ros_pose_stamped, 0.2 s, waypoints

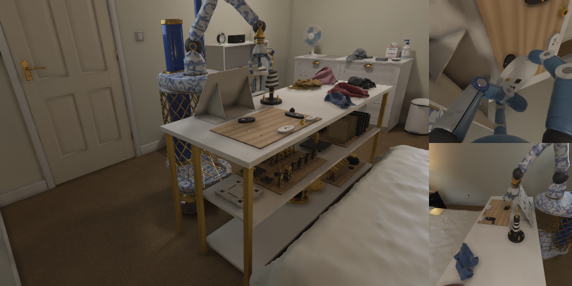R 458 159 996, 24 -23 -94, 67 -66 34, 76, tips 0 27 99, 48 27 147, -48 27 147. Base. Camera 1458 -1053 1249, -70 59 -40, 66 75 -5
pose: {position: {x: 0.4576, y: 0.1594, z: 0.9961}, orientation: {x: 0.908, y: 0.384, z: 0.069, w: 0.157}}
gripper: {position: 0.0756}
thumb: {thumb_x: 0.0000, thumb_y: 0.0275, thumb_z: 0.0990}
index: {index_x: 0.0476, index_y: 0.0268, index_z: 0.1466}
middle: {middle_x: -0.0481, middle_y: 0.0272, middle_z: 0.1465}
base: {forward: 0.0000, left: 0.0000, turn_left: 0.000}

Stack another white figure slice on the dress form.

pose: {position: {x: 0.4355, y: 0.2127, z: 1.0329}, orientation: {x: 0.852, y: 0.495, z: 0.088, w: 0.147}}
gripper: {position: 0.0607}
thumb: {thumb_x: 0.0000, thumb_y: 0.0275, thumb_z: 0.0989}
index: {index_x: 0.0307, index_y: 0.0248, index_z: 0.1455}
middle: {middle_x: -0.0314, middle_y: 0.0253, middle_z: 0.1455}
